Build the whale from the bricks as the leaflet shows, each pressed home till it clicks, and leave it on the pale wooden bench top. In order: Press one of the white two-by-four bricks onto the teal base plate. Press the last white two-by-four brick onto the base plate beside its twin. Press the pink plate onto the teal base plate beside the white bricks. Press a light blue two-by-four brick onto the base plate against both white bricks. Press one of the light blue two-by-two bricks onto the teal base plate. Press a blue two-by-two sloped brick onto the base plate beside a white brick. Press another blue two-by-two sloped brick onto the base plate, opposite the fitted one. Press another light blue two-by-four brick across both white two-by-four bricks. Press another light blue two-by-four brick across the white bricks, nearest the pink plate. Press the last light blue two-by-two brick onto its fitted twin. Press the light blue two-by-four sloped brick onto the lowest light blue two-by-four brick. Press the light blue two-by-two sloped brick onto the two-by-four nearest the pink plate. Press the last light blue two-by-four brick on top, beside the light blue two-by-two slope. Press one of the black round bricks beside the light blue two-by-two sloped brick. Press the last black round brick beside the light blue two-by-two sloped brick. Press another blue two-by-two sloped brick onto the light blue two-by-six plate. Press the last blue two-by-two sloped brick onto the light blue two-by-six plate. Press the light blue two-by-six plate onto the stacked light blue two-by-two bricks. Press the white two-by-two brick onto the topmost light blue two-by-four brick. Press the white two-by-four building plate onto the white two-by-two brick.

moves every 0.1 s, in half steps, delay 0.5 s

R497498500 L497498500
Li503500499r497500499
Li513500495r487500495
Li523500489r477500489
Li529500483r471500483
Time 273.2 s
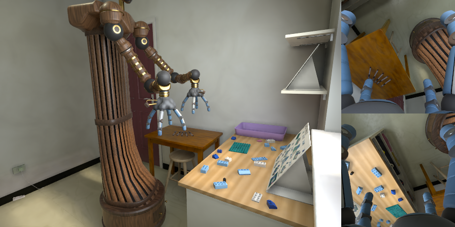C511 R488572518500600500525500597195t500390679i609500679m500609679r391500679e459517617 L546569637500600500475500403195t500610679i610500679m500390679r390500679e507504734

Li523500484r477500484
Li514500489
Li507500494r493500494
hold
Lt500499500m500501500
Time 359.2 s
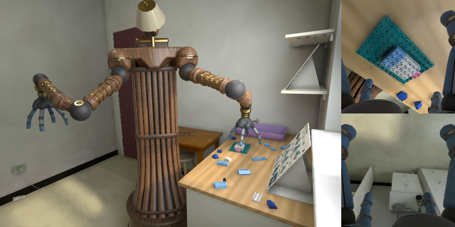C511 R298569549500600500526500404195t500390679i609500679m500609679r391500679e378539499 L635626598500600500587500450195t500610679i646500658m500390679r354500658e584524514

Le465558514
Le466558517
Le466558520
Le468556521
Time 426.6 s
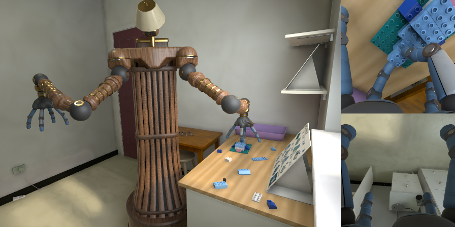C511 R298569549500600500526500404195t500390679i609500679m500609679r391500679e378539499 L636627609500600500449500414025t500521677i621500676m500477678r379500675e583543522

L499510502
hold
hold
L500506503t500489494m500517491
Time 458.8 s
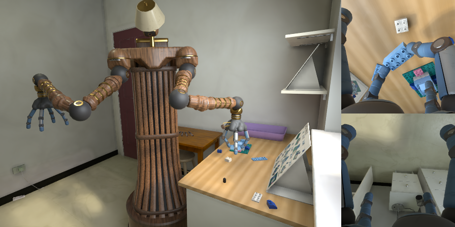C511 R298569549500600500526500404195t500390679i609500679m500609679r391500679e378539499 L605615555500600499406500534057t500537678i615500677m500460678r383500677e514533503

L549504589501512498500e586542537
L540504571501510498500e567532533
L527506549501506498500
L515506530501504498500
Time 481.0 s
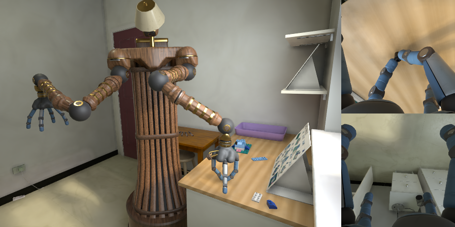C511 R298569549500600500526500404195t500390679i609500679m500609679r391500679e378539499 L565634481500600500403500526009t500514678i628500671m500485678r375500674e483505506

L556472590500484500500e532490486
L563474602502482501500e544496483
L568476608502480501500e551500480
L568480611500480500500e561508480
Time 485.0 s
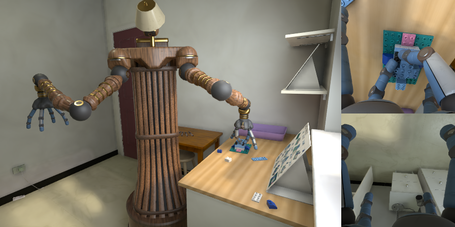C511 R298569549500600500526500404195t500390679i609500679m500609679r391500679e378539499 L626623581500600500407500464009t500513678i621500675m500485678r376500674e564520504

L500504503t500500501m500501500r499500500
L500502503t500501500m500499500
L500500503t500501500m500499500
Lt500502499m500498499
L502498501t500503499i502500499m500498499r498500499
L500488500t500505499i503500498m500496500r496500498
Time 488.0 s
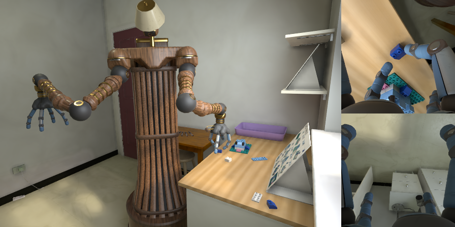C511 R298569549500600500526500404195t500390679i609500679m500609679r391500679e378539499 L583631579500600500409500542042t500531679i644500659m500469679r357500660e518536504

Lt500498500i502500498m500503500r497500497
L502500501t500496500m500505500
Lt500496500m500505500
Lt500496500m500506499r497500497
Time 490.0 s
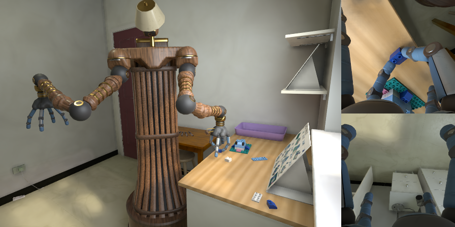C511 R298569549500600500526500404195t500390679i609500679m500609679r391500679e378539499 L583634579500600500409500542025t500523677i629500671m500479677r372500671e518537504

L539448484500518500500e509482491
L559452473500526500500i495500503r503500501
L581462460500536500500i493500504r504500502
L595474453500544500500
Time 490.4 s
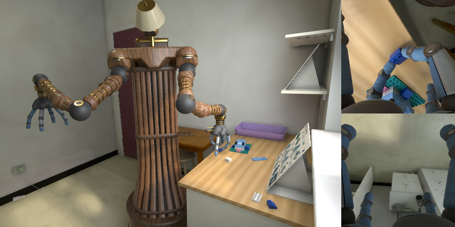C511 R298569549500600500526500404195t500390679i609500679m500609679r391500679e378540499 L583630579500600500410500543025t500523677i630500671m500479677r376500673e518535503

L602492447500548500500e539520508
L606506445498548499500i497500501m501531480e546522508
L606518445498548499500e549530513
L605526447498548499500i497500501r501500500e552534517
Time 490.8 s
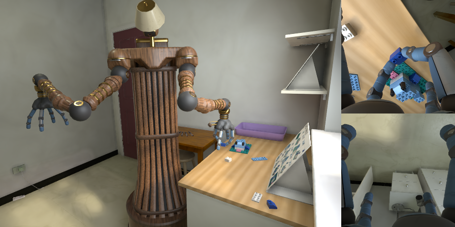C511 R298569549500600500526500404195t500390679i609500679m500609679r391500679e378540499 L593619574500600500417500556025t500523677i626500672m500479677r381500675e522533502

L605534447498548499500i496500501m500531480e554534521
L601538449498546499500e554532521
L586538456497538498500e546528521
L569536466498530496500e538524520
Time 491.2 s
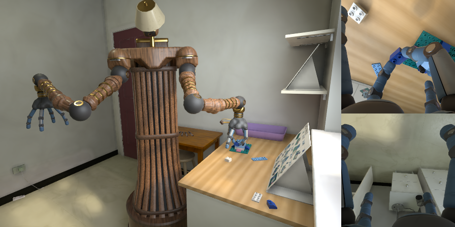C511 R298569549500600500526500404195t500390679i609500679m500609679r391500679e378540499 L616618562499600500443499582025t500523677i620500675m500479677r384500677e533539504

L547530475498522496500e525516513
L528522485497514498500
L512512494
hold
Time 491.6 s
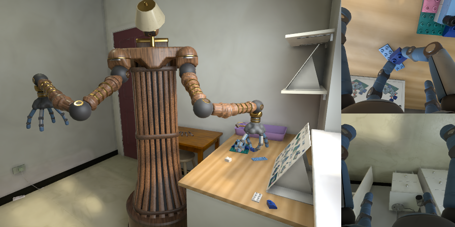C511 R298569549500600500526500404195t500390679i609500679m500609679r391500679e378539499 L638625550498600501476498597025t500523677i616500677m501479677r385500677e545546509

hold
hold
L500502503
L500504503501498498500
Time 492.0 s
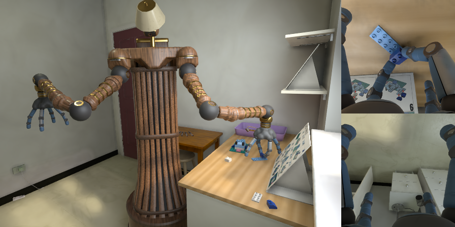C511 R298569549500600500526500404195t500390679i609500679m500609679r391500679e378540499 L647631544499600500490499600025t500523677i616500677m501479677r385500677e550548511

L500506503
L500506503
L500506503
L500508503
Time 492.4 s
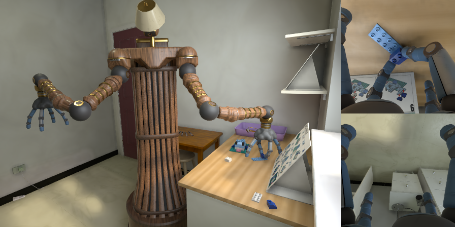C511 R298569549500600500526500404195t500390679i609500679m500609679r391500679e378540499 L647631545499600500490500600025t500523677i616500677m501479677r385500677e550549511

L499510502
L500512503
L502516501
L502516501
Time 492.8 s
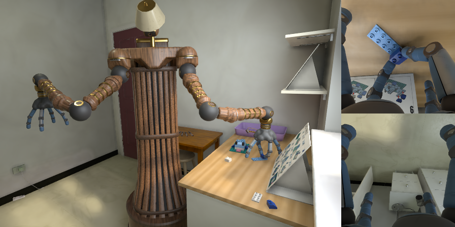C511 R298569549500600500526500404195t500390679i609500679m500609679r391500679e378540499 L647632545500600501489499599025t500523677i616500677m501479677r385500677e549549512

hold
hold
L500514503499500502500
hold
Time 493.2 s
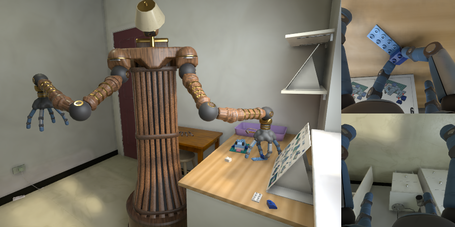C511 R298569549500600500526500404195t500390679i609500679m500609679r391500679e378540499 L647633545500600501489499599025t500523677i616500676m501479677r385500677e549550512

Lt500484491m499524486
L499508502t500495497m500509496
L499504502t500501500m500500501
L500502503t500501500m500499500
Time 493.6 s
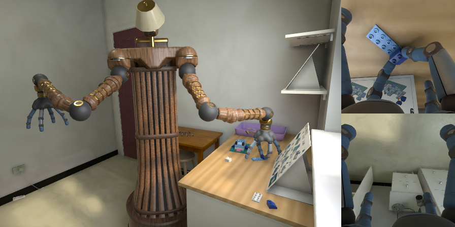C511 R298569549500600500526500404195t500390679i609500679m500609679r391500679e378540499 L647633545500600501489499599025t500523677i616500676m501479677r385500677e549550512

L500500503t500501500m500498500
Lt500502500m500498500
L500496503t500504500i502500499m500495500r498500499
L500484500t500504500
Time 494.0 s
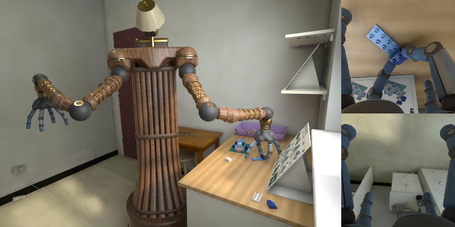C511 R298569549500600500526500404195t500390679i609500679m500609679r391500679e378540499 L647633545500600500489500599027t500524677i616500676m501478678r385500677e549550512

L500470497i510500495m500495500r490500495e497482490
L496458492t500501501i519500490r481500489e493476485
L491448486t500501501i518500489m500497501r480500488e487474483
L485440477500502500500t500501501i515500490r481500487e480472480
L482438470i512500491e475470480
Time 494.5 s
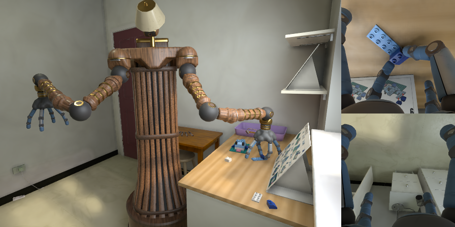C511 R298569549500600500526500404195t500390679i609500679m500609679r391500679e378540499 L647633545500600500489500599034t500528677i616500676m501474678r384500677e549550512

L475440467500502500500t500501500r492500494e470470481
L470442466i506500495m499499500r495500496e464470482
L466448465499502502500e460472484
L465454467500504503500i502500498e461476486
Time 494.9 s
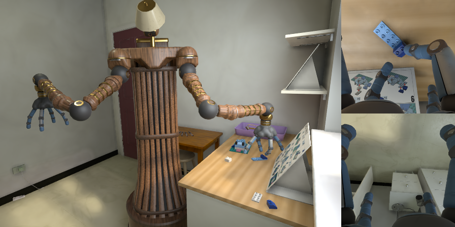C511 R298569549500600500526500404195t500390679i609500679m500609679r391500679e378540499 L645621541500600500490500599041t500530678i636500665m501470678r363500665e547544508

L462458468e455478487
L458464470500502500500e451480489
L457466471500502500500e451480492
L455466470499504502500
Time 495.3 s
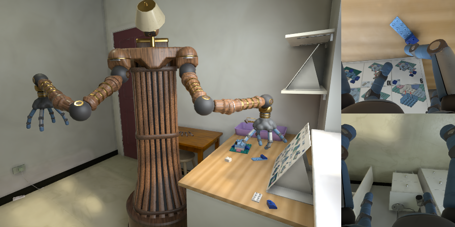C511 R298569549500600500526500404195t500390679i609500679m500609679r391500679e378540499 L638608533501600500491500600043t500531678i645500659m500469679r355500658e538537504

L454470472
L451474472500502503500
L450474474502502501500
L450474474500504500500e443480501
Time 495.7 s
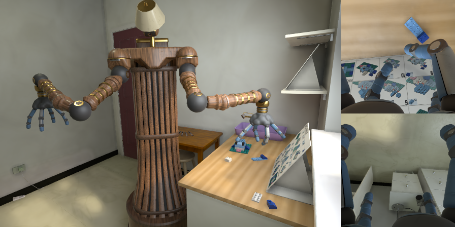C511 R298569549500600500526500404195t500390679i609500679m500609679r391500679e378540499 L630600527501600500493500600043t500531678i646500658m500469679r354500658e528533502

L450474474
L450474474500502503500
L450476474500502503500
L449478471499502502500
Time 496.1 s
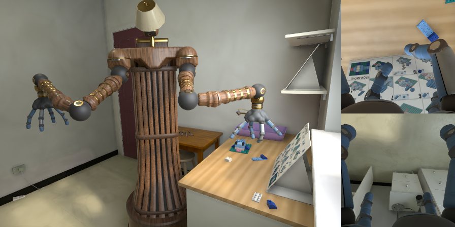C511 R298569549500600500526500404195t500390679i609500679m500609679r391500679e378540499 L617593520501600500495500600043t500531678i646500657m500469679r354500658e516530502

L451478472500504500500e446482510
L453476473e449480510
L453476473e450480511
L454478472500502503500
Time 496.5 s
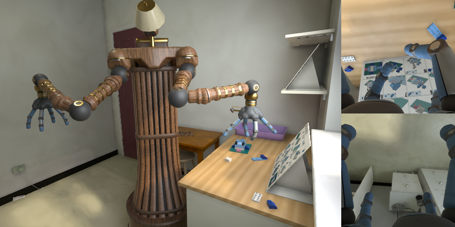C511 R298569549500600500526500404195t500390679i609500679m500609679r391500679e378540499 L606587513500600500497500600043t500531678i646500657m500469679r354500658e503526503

L455480470500504503500
L458480470500504500500
L461478469
L462478470499502502500
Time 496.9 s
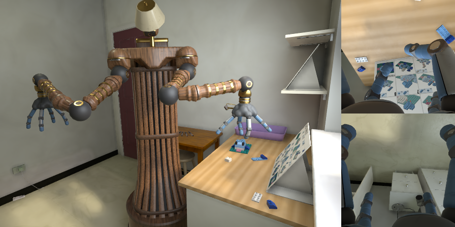C511 R298569549500600500526500404195t500390679i609500679m500609679r391500679e378540499 L596583508501600500499500600043t500531678i646500657m500469679r354500658e491522505

L465480467499504502500
L468480465
L473480466e478478506
L476482465499502502500
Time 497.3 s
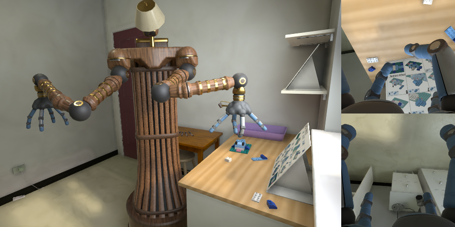C511 R298569548500600500526500404195t500390679i609500679m500609679r391500679e378540499 L586578501501600500501500600043t500531678i646500657m500469679r354500658e482519509

L478482462499504502500
L484484461
L489486457500502500500
L493488455500504500500
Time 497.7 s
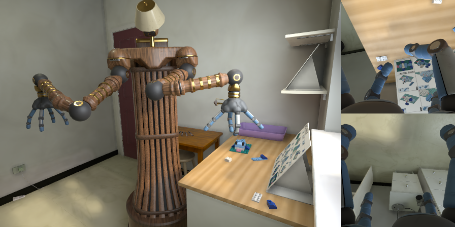C511 R298569549500600500526500404195t500390679i609500679m500609679r391500679e378540499 L577573492501600500503500600043t500531678i646500657m500469679r354500658e476516511

L498490454
L505490452499502502500e515486489
L511494451499502502500e519486487
L515500449498504499500e525492486
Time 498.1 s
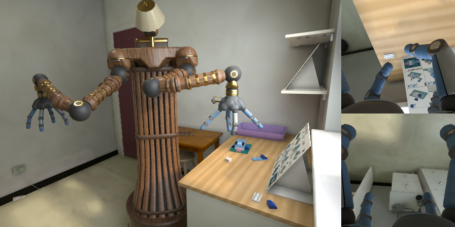C511 R298569549500600500526500404195t500390679i609500679m500609679r391500679e378540499 L572570482500600500505500600043t500531678i646500657m500469679r354500658e474513511

L521506446
L528510444497502500500
L536520440
L543532437497502500500
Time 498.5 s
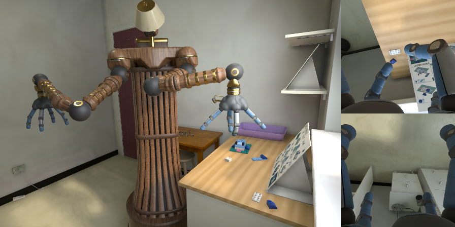C511 R298569548500600500526500404195t500390679i609500679m500609679r391500679e378539499 L572568473500600501507499600043t500531678i646500657m500469679r354500658e477510509

L549546435498504499500e569510476
L556558432
L559572434497502500500
L559588439497502500500
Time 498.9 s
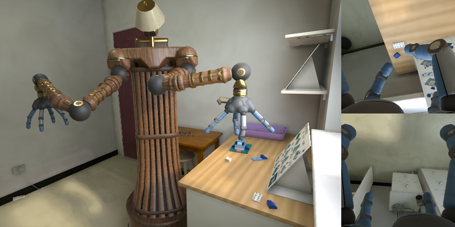C511 R298569549500600500526500404195t500390679i609500679m500609679r391500679e378539499 L577570460500600501509499600043t500531678i646500657m500469679r354500658e486510505

L555600448e583538493
L546606459496502499500e577540499
L534604473e564544504
L522596484e549544508
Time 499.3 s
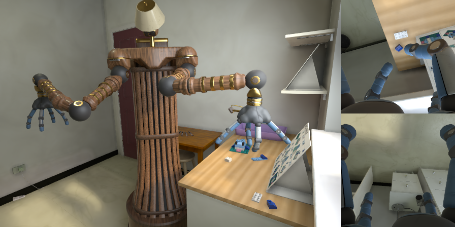C511 R298569548500600500526500404195t500390679i609500679m500609679r391500679e378539499 L589583443500600502511498599043t500531678i646500657m500469679r354500658e503514500

L510580493e536540508
L504566501e522534511
L502554504e516528509
L502544504
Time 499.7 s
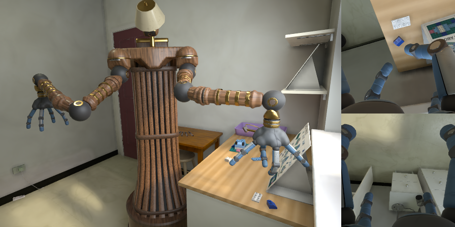C511 R298569548500600500526500404195t500390679i609500679m500609679r391500679e378539499 L598603433500600502512498599043t500531678i646500657m500469679r354500658e520523499

L502534501
L500526503
L502518504
L500512503
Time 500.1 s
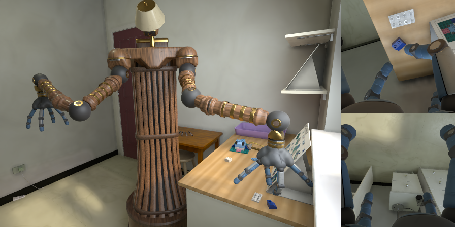C511 R298569549500600500526500404195t500390679i609500679m500609679r391500679e378539499 L600621431500600501512499599043t500531678i646500657m500469679r354500658e525530501

hold
hold
hold
hold
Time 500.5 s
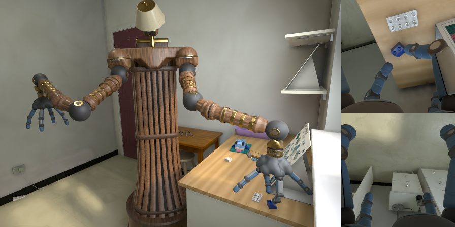C511 R298569548500600500526500404195t500390679i609500679m500609679r391500679e378539499 L600627431500600500512500599043t500531678i646500657m500469679r354500658e527533502

hold
hold
hold
L502506501
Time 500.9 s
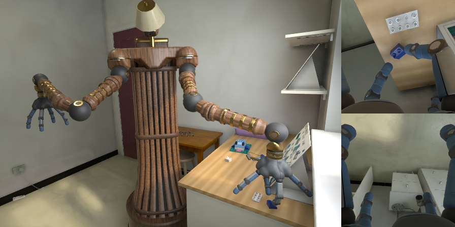C511 R298569549500600500526500404195t500390679i609500679m500609679r391500679e378539499 L600628431500600500512500599043t500531678i646500657m500469679r354500658e527533502

L502516501
L502520501
L503520502
L502516504
L502512504
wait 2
Lt500498500m500502500
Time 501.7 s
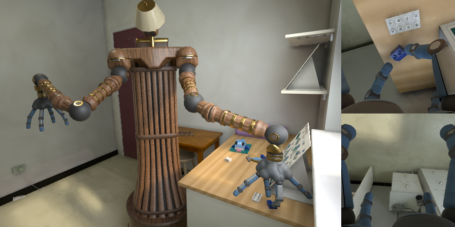C511 R298569549500600500526500404195t500390679i609500679m500609679r391500679e378539499 L600632431500600500512500599043t500531678i646500657m500469679r354500658e529535503

Lt500496500m500504500
Lm500504500
Lt500496500m500504500
Lt500496500m500505500
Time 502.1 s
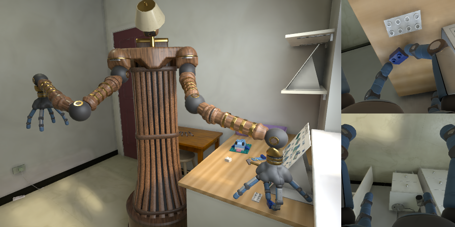C511 R298569549500600500526500404195t500390679i609500679m500609679r391500679e378539499 L600634431500600500512500599043t500531678i646500657m500469679r354500658e530536503

Lt500496500
Lt500496500m500505500
Lt500501500m500501500
Lt500492496i497500503m500513494r503500502
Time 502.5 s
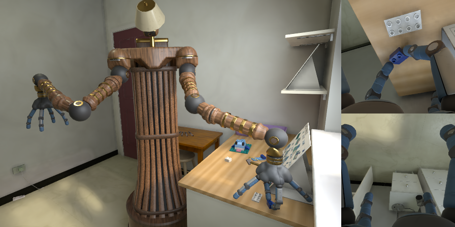C511 R298569549500600500526500404195t500390679i609500679m500609679r391500679e378539499 L600634431500600500512500599035t500527678i646500657m500472679r354500658e530536503

Lt500484490i494500505m500525485r507500506
Lt500477486i492500506m500533478r508500506
Li492500506m500531479r508500506
Li492500506r508500506
Li492500505r508500505
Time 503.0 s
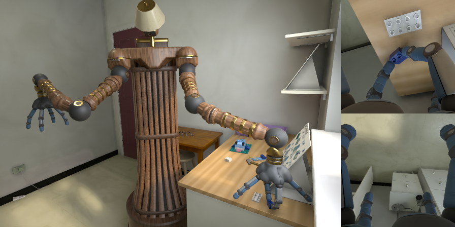C511 R298569549500600500526500404195t500390679i609500679m500609679r391500679e378540499 L600634431500600500512500599027t500524678i645500659m500477679r356500659e530536503

Li492500505r508500505
Li492500505r508500505
L500488503i492500505r508500505
L500476503i492500504r508500505
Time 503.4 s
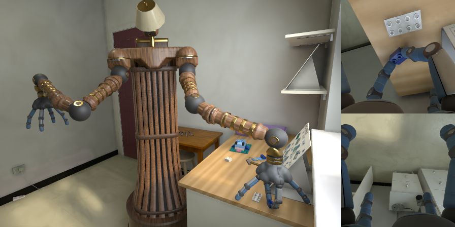C511 R298569549500600500526500404195t500390679i609500679m500609679r391500679e378540499 L600634431500600500512500599025t500522677i636500665m500478678r364500666e530536503

L502462501i492500504r509500504e496476492
L502454501i493500504r507500503
L500446503r505500502
L500440503i496500502
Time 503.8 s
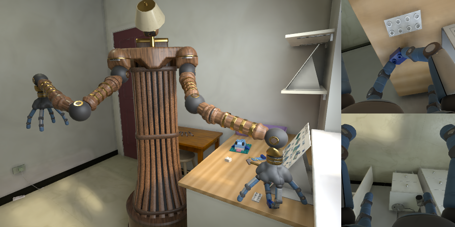C511 R298569548500600500526500404195t500390679i609500679m500609679r391500679e378540499 L600633431500600500512500599025t500523677i626500671m500478678r374500672e529536503

L502436504
L502432504
L500432503e495466489
L496434505500498500500e494466488
